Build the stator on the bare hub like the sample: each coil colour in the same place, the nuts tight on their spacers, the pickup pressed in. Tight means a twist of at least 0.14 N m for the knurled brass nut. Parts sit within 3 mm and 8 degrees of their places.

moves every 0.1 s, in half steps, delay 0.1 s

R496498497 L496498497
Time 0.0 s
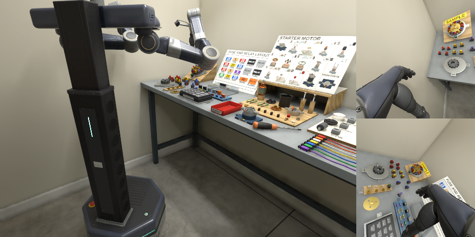C524 R522535590500600500520500598096t515488623i521606624m504606625r487607622l472604602e535534508 L410521627500600500480500402096t515512623i521394624m504394625r487393622l472396602e431516550

Lm500502500
R497498499 Li498500500m500519499r500511501l500502501
L497500499i496500500m500544485r500542494l502524507
Li495500500m501555462r502563467l506554496
Lm502541456r503551448l507561468
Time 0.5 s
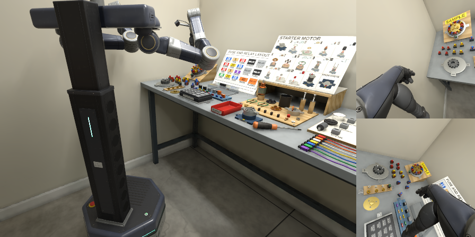C524 R521535590500600500520500598096t515488623i521606624m504606625r487607622l472604602e535534508 L410521627500600500480500402086t515512623i518395624m504428617r487423620l473411608e431516550

Li498500500m502517469r502523457l505538455
Ll501510465
Lm500501494l500499484
Lm500500496r500500498
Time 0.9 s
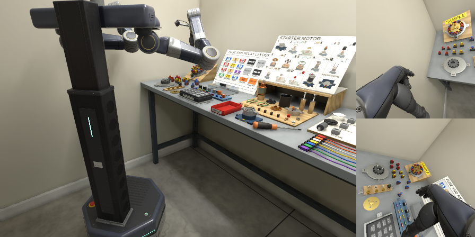C524 R521535590500600500520500598096t515488623i521606624m504606625r487607622l472604602e535534508 L410521627500600500480500402072t515512623i515395624m506456578r490460571l478461564e431516550

R496494497 L496494497m500500497r500499496l501500497
R496482497e500484500 L496482497e500484500
R497466499e500468500 L496466497r500500498e500468500
R496454497e501458502 L498454496r500500499e500458500
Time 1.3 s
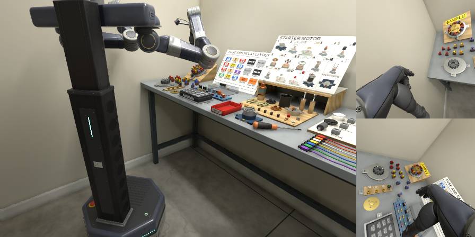C524 R521532590500600500520500598096t515488623i521606624m504606625r487607622l472604602e535533508 L410518627500600500480500402072t515512623i515394624m506456575r490460567l479461560e431514550

R496452497e502458504 L496452497e499458503
R499456498e500460504 L497458499e499462503
R499458498e499462503 L497460499e499462503
R497458499e500460500 L497460499e500460500
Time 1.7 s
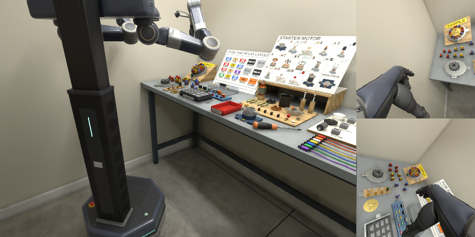C524 R522522590500600500520500598096t515488623i521606624m504606625r487607622l472604602e535523509 L410508627500600500480500402072t515512623i515394624m506456575r490460567l479461560e431505550

R496460497e500460500 L496460497e500460500
R496460497e500462500 L496462497e500464500
R496460497e498464501 L496462497e500464500
R497468499e496468497 L497470499e501466497
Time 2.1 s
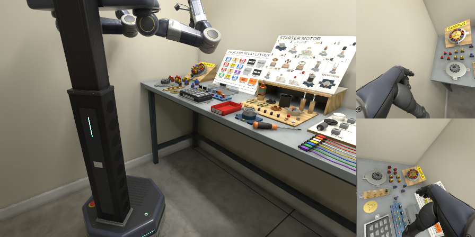C524 R521513590500600500520500598096t515488623i521606624m504606625r487607622l472604602e535514509 L410499627500600500480500402072t515512623i515394624m506456575r490460567l479461560e431496550

R497484499e498482496 L497484499
hold
hold
hold
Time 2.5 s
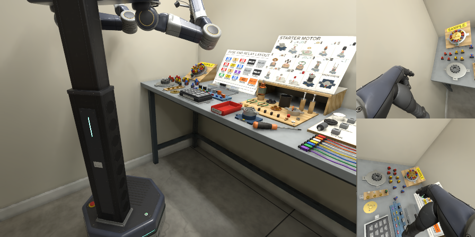C524 R522511590500600500520500598096t515488623i521606624m504606625r487607622l472604602e535510508 L410497627500600500480500402072t515512623i515394624m506456575r490460567l479461560e431491550

L496498497
hold
B503497497
B510490490
B519480480
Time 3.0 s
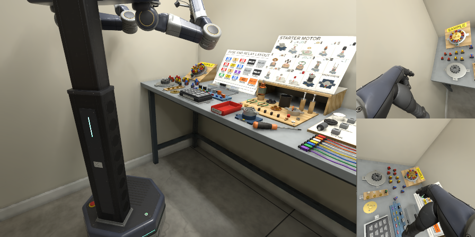C524 R522510590500600500521500598096t515488623i521606624m504606625r487607622l472604602e535510508 L411496627500600500479500402072t515512623i515394624m506456575r490460567l479461560e432491550

R508504503 B527471472
B534463466
B538458461
B540455457
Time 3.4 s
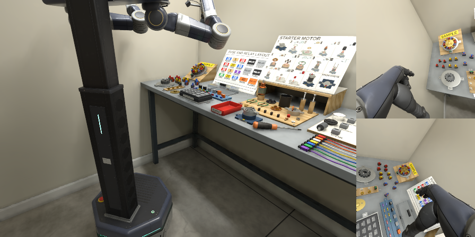C524 R543510589500600500529500596096t515488623i521606624m504606625r487607622l472604602e550510506 L435497635500600500472500404072t515512623i515394624m506456575r490460567l479461560e450491556

B541455456
B540457458
B536460462
B531465467
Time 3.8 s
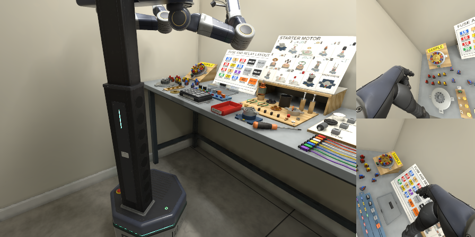C524 R579511583500600500541500591096t515488623i521606624m504606625r487607622l472604602e574510500 L478497643499600500459500409072t515512623i515394624m506456575r490460567l479461560e481491563

B525473473
B518482481
B509491491
hold
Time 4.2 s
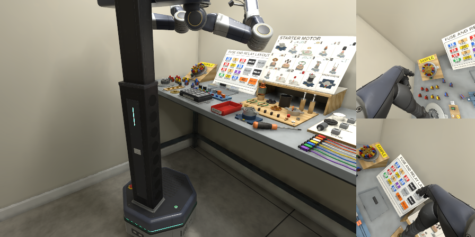C524 R601511576499600500549500587096t515488623i521606624m504606625r487607622l472604602e588510494 L506497645499600500451500413072t515512623i515394624m506456575r490460567l479461560e502491565

hold
hold
hold
hold
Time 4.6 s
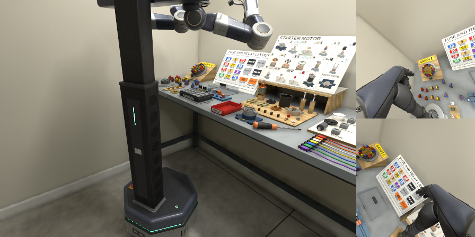C524 R599510576500600500549500587096t515488623i521606624m504606625r487607622l472604602e589509494 L504496645500600500451500413072t515512623i515394624m506456575r490460567l479461560e502491565

hold
hold
hold
R493496499 L492498497t500499500i500501500
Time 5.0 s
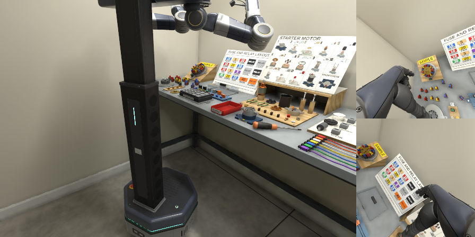C524 R602511576499600500549500587096t515488623i521606624m504606625r487607622l472604602e589510494 L507497645499600500451500413072t515512623i515394624m506456575r490460567l479461560e502491565

Lt500491502i500509502
Lt500488501i500512501
Lt500485501i500515501
Lt500489500i500512500
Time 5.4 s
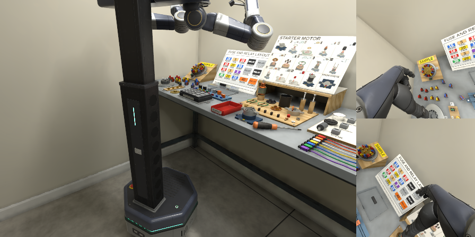C524 R601511576500600500549500587096t515488623i521606624m504606625r487607622l472604602e589510494 L506497645500600500451500413060t515505625i515403625m506456575r490460567l479461560e502492565

R495498498 Lt500489500i500512500
Lt500488500i500512500
Lt500488500i500512500
Lt500490500i500512500
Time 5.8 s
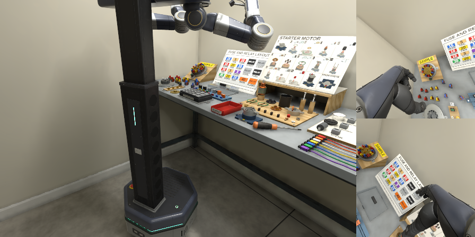C524 R601511576500600500549500587096t515488623i521606624m504606625r487607622l472604602e589510494 L506497645500600500451500413040t515492625i515417625m506456575r490460567l479461560e502492565

Lt500491500i500512500
Lt500491500i500511500
R497498499 Lt500490500i500505500
Lt500499499i500503499
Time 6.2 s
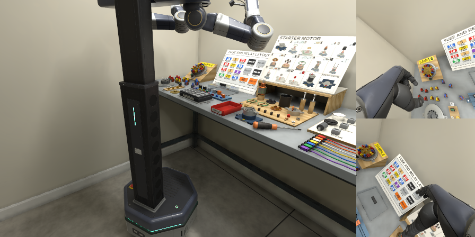C524 R601511576500600500549500587096t515488623i521606624m504606625r487607622l472604602e589510494 L506497645500600500451500413018t515478625i516434626m506456575r490460567l479461560e502492565

Lt501487497i502515496m500500498r500500498l500500499
Lt500496500i500502500m500500499r500500499l500501500
Lt501489498i501508498r500500499l500500499
Lt502477491i503519491m500500497r500500497l500500498
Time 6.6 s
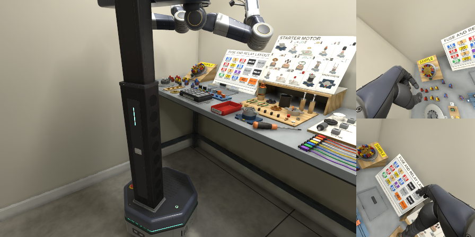C524 R601511576500600500549500587096t515488623i521606624m504606625r487607622l472604602e589510494 L506497645500600500451500413002t516467623i517444624m506456573r490460566l479461559e502492565

Lt499502501i499495501m500500501r500500501l500500501
Lr500500501l500500501
hold
hold
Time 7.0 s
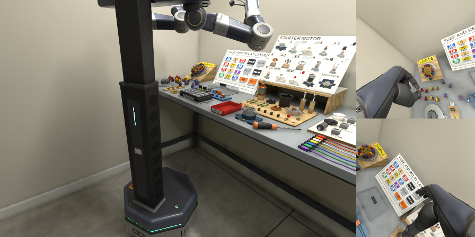C524 R601511576500600500549500587096t515488623i521606624m504606625r487607622l472604602e589510494 L506497645500600500451500413000t515464623i517442624m506456574r490460566l478461559e502492565

hold
hold
L495498498
L493498499
hold
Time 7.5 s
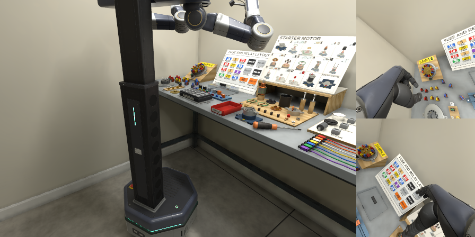C524 R601511576500600500549500587096t515488623i521606624m504606625r487607622l472604602e589510494 L506496645500600500451500413006t515469625i516438625m506456574r490460566l478461559e502492565

hold
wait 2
L498496501502502499500
L500490504505504497500e499506512
L502484508508506498500e499512516
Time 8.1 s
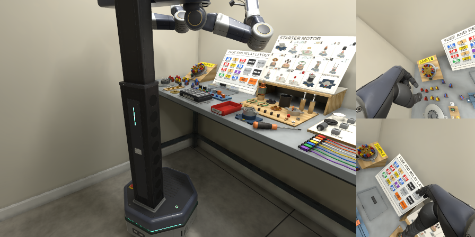C524 R601511576500600500549500587096t515488623i521606624m504606625r487607622l472604602e589510494 L506496645500600500451500413006t515469625i516438625m506456574r490460566l478461559e502491565

L505480511512510496500e498516523
L510476515513512496500e497522530
L513472516516514496500e495524536
L516468514521520498500e493526539
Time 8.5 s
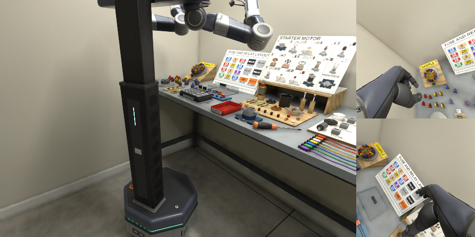C524 R601511576500600500549500587096t515488623i521606624m504606625r487607622l472604602e589510494 L507493648502600507446507416006t515469625i516438625m506456574r490460566l478461559e502495570

L519470511524524499500e490534538
L521470510525526501500e487534542
L525472505524530504500e485532550
L530480501524534508500e478540555
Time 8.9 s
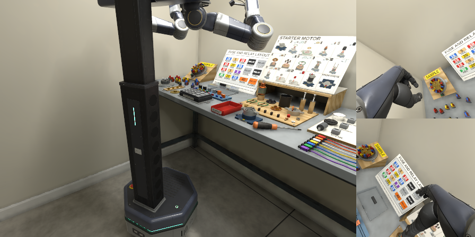C524 R601511576500600500549500587096t515488623i521606624m504606625r487607622l472604602e589510494 L512486651505597523433521428006t515469625i516438625m506456575r490460566l478461559e500501579

L531488496526538512500e474542555
L533500490525542514500e470540553
L534514483523546520500e463544556
L534528479521550523500e457546557
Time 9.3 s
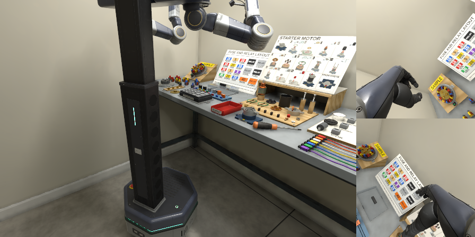C524 R601511576500600500549500587096t515488623i521606624m504606625r487607622l472604602e589510494 L520482652506591540415526454006t515469625i516438625m506456575r490460566l478461559e495510591

L532544475519550524500e450546556
L531556478517550525500e444544555
L532564484515548526500e438540555
L534568492513542521500e432536556
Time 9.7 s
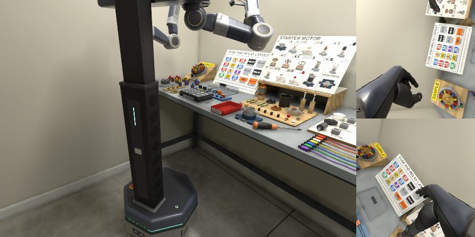C524 R601511576500600500549500587096t515488623i521606624m504606625r487607622l472604602e589510494 L529491647507584553401510497006t515469625i516438625m506456575r490460566l478461559e484520603

L530576498508536516500e427532552
L524586499502532513500e427528546
L518596496494528510500e426526539
L507606492487524511500e426524535
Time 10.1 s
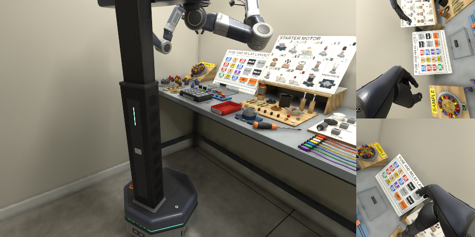C524 R601511576500600500549500587096t515488623i521606624m504606625r487607622l472604602e589510494 L537509646510582557404494526006t515469625i516438625m506456575r490460566l478461559e468527615

L498612487480522510500e427522528
L490614485475518508500e429520520
L481610480474514506500e433520513
L475604477471510505500e437518509
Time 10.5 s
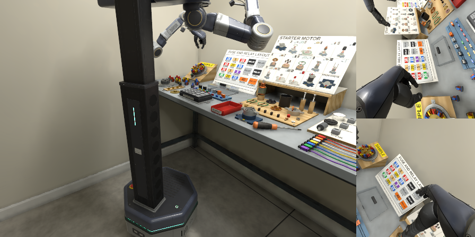C524 R601511576500600500549500587096t515488623i521606624m504606625r487607622l472604602e589510494 L538531644512588546409491541006t515469625i516438625m506456575r490460566l478461559e452533621

L472596476470506506500e443514506
L470588475470502504500e448512504
L470578475472500503500e453512501
L470566475472498503500e461510497
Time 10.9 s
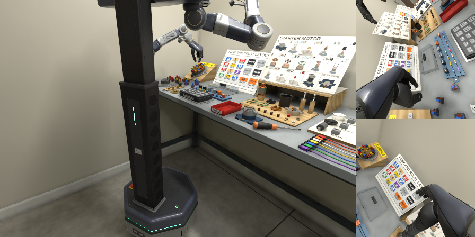C524 R601511576500600500549500587096t515488623i521606624m504606625r487607622l472604602e589510494 L532556637509597522413497549006t515469625i516438625m506456575r490460566l478461559e439536622

L473556478477496503500e467508496
L477546480480496501500e472506498
L480536483483496502500e477504498
L485526487487496500500e486502498
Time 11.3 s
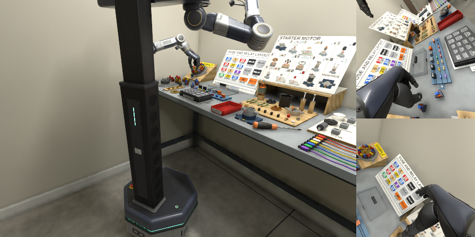C524 R601511576500600500549500587096t515488623i521606624m504606625r487607622l472604602e589510494 L526570632507600504412504546006t515469625i516438625m506456575r490460566l478461559e430539621

L488516490491498500500e490502498
L493508495
L496502497
hold
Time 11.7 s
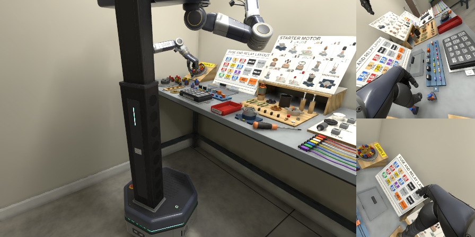C524 R601511576500600500549500587096t515488623i521606624m504606625r487607622l472604602e589510494 L524574629506600497411507544006t515469625i516438625m506456575r490460566l478461559e428539621

hold
L497508499
L497522499
L497538499
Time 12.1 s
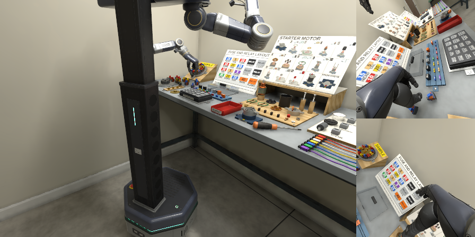C524 R601511576500600500549500587096t515488623i521606624m504606625r487607622l472604602e589510494 L524576629506600497411507544006t515469625i516438625m506456575r490460566l478461559e428540620

L497550499
L497544499
L497528499
L497512499
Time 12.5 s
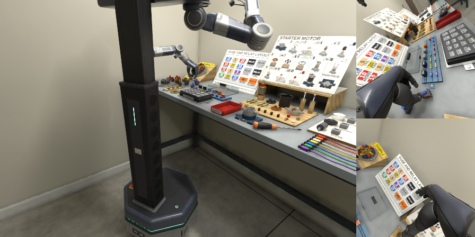C524 R601511576500600500549500587096t515488623i521606624m504606625r487607622l472604602e589510494 L524585629506600497411507544006t515469625i516438625m506456575r490460566l478461559e428543617

hold
hold
hold
L497500499
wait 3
L499514498
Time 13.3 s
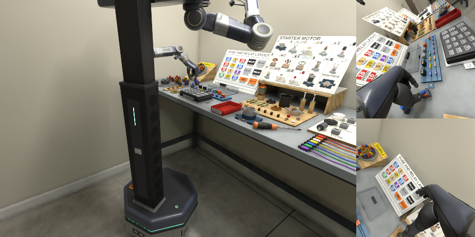C524 R601511576500600500549500587096t515488623i521606624m504606625r487607622l472604602e589510494 L524587629506600497411507545006t515469625i516438625m506456575r490460566l478461559e428543617

L501528497499498498500
L498532496
L497530499t500495500i500503501
L497518499t500494500
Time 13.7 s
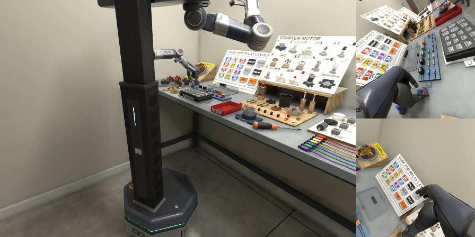C524 R601511576500600500549500587096t515488623i521606624m504606625r487607622l472604602e589510494 L525592629507600497410507544006t515468625i516438625m506456575r490460566l478461559e428545615

Lt500494500i500505500
Lt500494500i501507500
Lt500495500i501507500
Lt501497499i501505498
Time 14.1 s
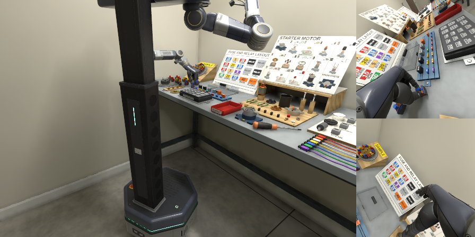C524 R601511576500600500549500587096t515488623i521606624m504606625r487607622l472604602e589510494 L525594629507600497410508544000t515463625i516442627m506456574r490460566l478461559e429546614

Lt501492497i501508496m500500497r500499498l501500498
Lt501490496i501509496r500500497
L497496499t501489496i502510496m500500497r500500497l501499497
L497482499i502511497m500500497r500500497e499488512
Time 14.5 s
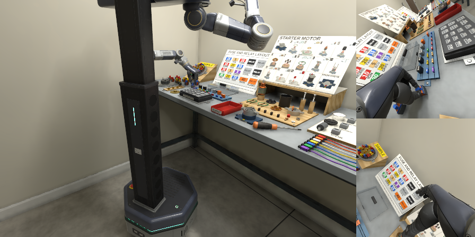C524 R601511576500600500549500587096t515488623i521606624m504606625r487607622l472604602e589510494 L525594629507600497410507544000t515462625i516443626m506456572r490460564l479461558e429546614

L497462499t501490497m500500497r500500497l501500498
L496434500m500500497r500500497l500500498
L492416502500494500500
L479428513498474501500m500500497r500499497l500500498
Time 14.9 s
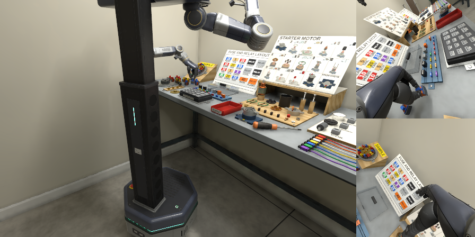C524 R601511576500600500549500587096t515488623i521606624m504606625r487607622l472604602e589510494 L524583629507600497410508543000t515462625i516444626m506456568r490460560l479460555e428543617

L462454523498452501500
L453478526500440500500m500500497r500499497l500499498e446526469
L451492527500436500500e453530459
L453498528500434500500t502490497m500500497r500499498l500499498e465532453
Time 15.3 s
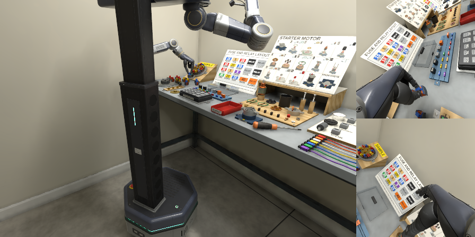C524 R601511576500600500549500587096t515488623i521606624m504606625r487607622l472604602e589510494 L516575635507600499401507507000t515462625i516444626m506456565r490459557l478460553e419545614

L454500529500434500500
L454500529500436500500
L453500528498436501500m500499499r499498499l500499500
L452500529499436503500
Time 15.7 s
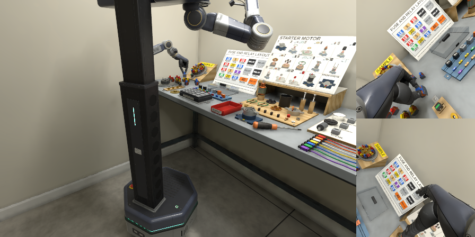C524 R601511576500600500549500587096t515488623i521606624m504606625r487607622l472604602e589510494 L507575641507600502409508458000t515462625i516444626m506456563r490458556l478459551e413553602

L452500529501436502500
L453500528501434502500
L453500530501434502500e513510482
L454500529501436502500e513504496
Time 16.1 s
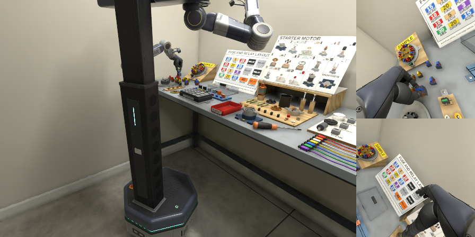C524 R601511576500600500549500587096t515488623i521606624m504606625r487607622l472604602e589510494 L498575647505600505436507423000t515462625i516444626m506455562r490457556l478458551e415558592

L453500528501436502500e515502504
L453500528500436500500
L454504529498438501500
L461518524499448503500
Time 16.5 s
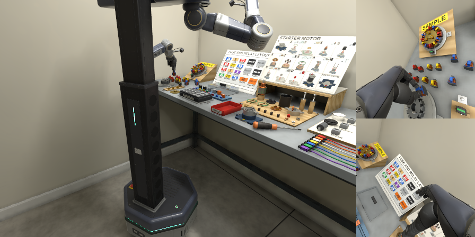C524 R601511576500600500549500587096t515488623i521606624m504606625r487607622l472604602e589510494 L486575655502600506486507401000t515462625i516444626m506455562r490457556l478458551e418559591

L472532516501460502500
L486538507500478500500
L494534501
L497520499
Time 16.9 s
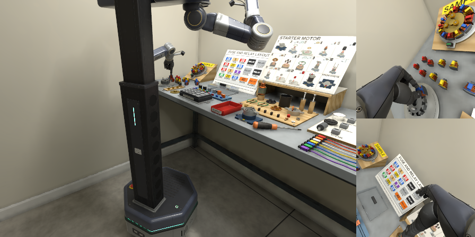C524 R601511576500600500549500587096t515488623i521606624m504606625r487607622l472604602e589510494 L481582658499600506511506401000t515462625i516444626m506455562r490457556l478458551e420560591

hold
hold
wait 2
L496498497
L496500496502496499500
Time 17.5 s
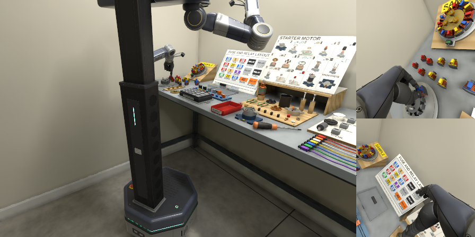C524 R601511576500600500549500587096t515488623i521606624m504606625r487607622l472604602e589510494 L482584658499600506510506401000t515462625i516444626m506455562r490457556l478458551e420560590

L496502493502492499500
L497504495500494500500
hold
L499502498
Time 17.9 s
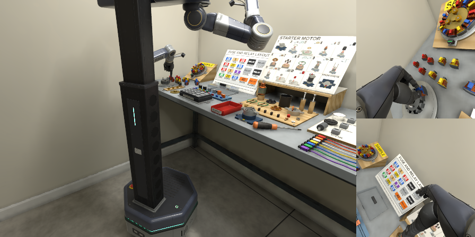C524 R601511576500600500549500587096t515488623i521606624m504606625r487607622l472604602e589510494 L481584657499600507514507401000t515462625i516444626m506455562r490457556l478458551e420560589

L499502498
L497502499
L497504499
L496508497
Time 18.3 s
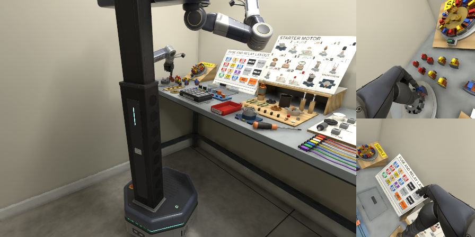C524 R601511576500600500549500587096t515488623i521606624m504606625r487607622l472604602e589510494 L481585657499600507514507401000t515462625i516444626m506455562r490457556l478458551e420560589

L496510497
L497510499
L498510501
L497510499e496498506
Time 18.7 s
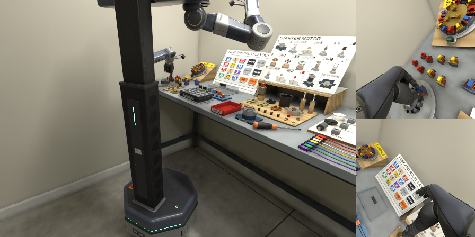C524 R601511576500600500549500587096t515488623i521606624m504606625r487607622l472604602e589510494 L481588657499600507514507401000t515462625i516444626m506455562r490457556l478458551e420561588

L497510499e496498504
L497508499
L497508499
L497504499
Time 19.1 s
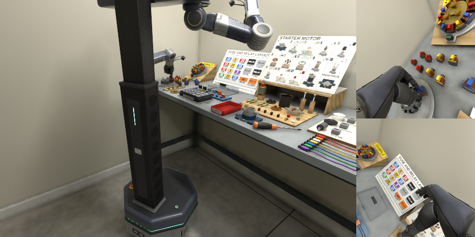C524 R601511576500600500549500587096t515488623i521606624m504606625r487607622l472604602e589510494 L481590657499600507514507401000t515462625i516444626m506455562r490457556l478458551e420561588

hold
Lt503490497
hold
Lt502494498i501506498
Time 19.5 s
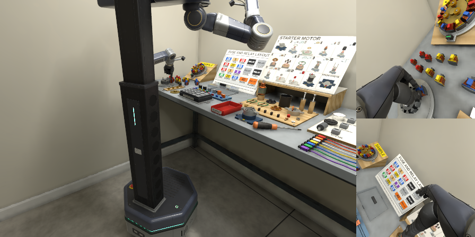C524 R601511576500600500549500587096t515488623i521606624m504606625r487607622l472604602e589510494 L481590657499600507514507401000t516462625i516444626m506455562r490457556l478458551e420561587

Lt499499500i500501500
Lt499501500i500499500
Lt500502500i500498500
Lt500503500i500497500
